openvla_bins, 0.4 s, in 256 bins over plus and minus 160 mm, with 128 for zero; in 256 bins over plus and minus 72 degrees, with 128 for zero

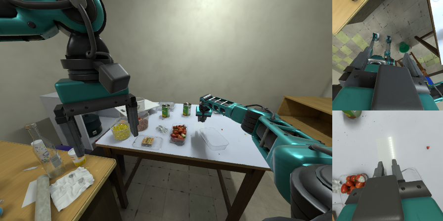R 255 65 799, 12 59 80, 98 7 -19, 26. L -120 58 235, 0 91 41, 82 -23 52, 94. Camera 482, 0 -91 -41

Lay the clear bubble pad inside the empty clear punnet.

130 135 143 131 130 130 70 128 128 128 128 128 128 255
